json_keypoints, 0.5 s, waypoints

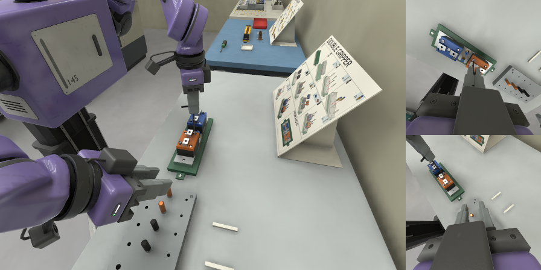R 450 -249 187, 32 63 -71, 88 -47 -1, 26. L 436 5 171, 2 2 -100, 41 -91 0, 4. Base. Camera 580 -408 471, -20 71 -68, 96 27 0
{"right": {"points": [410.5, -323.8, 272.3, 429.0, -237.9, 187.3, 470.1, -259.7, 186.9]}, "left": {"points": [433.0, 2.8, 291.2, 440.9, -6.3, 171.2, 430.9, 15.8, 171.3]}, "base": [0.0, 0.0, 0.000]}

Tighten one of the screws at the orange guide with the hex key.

{"right": {"points": [410.3, -324.0, 272.6, 428.8, -238.0, 187.7, 469.9, -259.8, 187.4]}, "left": {"points": [434.7, 1.4, 288.3, 444.7, 0.2, 168.3, 426.9, 9.4, 168.4]}}
